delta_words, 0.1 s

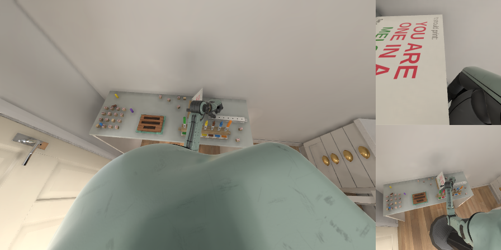R 188 720 467, 42 90 -11, 45 -10 89, 7, tips 20 37 148, 21 75 150, 8 52 90, -13 49 80. Base. Head -33 62. Camera 775, 0 88 47, 100 0 0

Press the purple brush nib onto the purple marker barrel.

R down 14 tipaway 0 open 1t500500500i500500500m500500500r500500500 B500500500
